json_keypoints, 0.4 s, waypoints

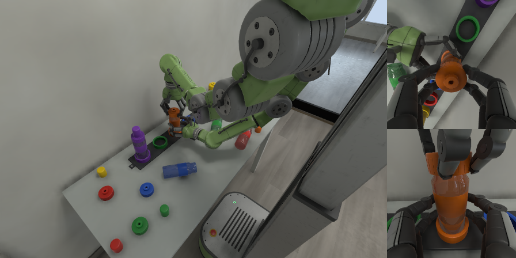R 548 4 824, 98 0 -18, 0 -100 0, 49, tips 18 -33 146, 18 33 146, -18 33 146, -18 -33 146. L 551 4 904, 0 0 -100, 90 44 0, 40, tips 19 27 145, 18 -29 146, -18 -27 145, -18 27 145. Base. Camera -4 535 1507, 45 -57 -69, -77 -64 2
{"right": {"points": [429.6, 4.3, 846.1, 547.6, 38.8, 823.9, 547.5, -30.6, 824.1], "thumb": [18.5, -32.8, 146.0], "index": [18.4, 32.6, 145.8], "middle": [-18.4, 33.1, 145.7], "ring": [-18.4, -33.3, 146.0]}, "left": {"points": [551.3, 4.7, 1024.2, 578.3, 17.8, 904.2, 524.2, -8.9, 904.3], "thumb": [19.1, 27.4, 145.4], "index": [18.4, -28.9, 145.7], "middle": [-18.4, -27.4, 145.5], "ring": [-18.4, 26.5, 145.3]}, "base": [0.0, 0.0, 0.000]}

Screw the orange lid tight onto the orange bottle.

{"right": {"points": [429.7, 3.6, 845.4, 547.6, 31.0, 823.0, 547.6, -23.9, 823.2], "thumb": [18.3, -6.5, 138.6], "index": [17.4, -6.2, 129.8], "middle": [-19.4, -5.9, 130.7], "ring": [-19.4, 6.8, 130.0]}, "left": {"points": [550.5, 5.5, 1023.5, 570.8, -4.6, 903.5, 529.7, 14.6, 903.5], "thumb": [18.1, 3.3, 136.4], "index": [18.4, 8.6, 129.5], "middle": [-18.4, 8.7, 129.6], "ring": [-18.4, -7.2, 130.6]}, "base": [0.0, 0.1, 0.000]}
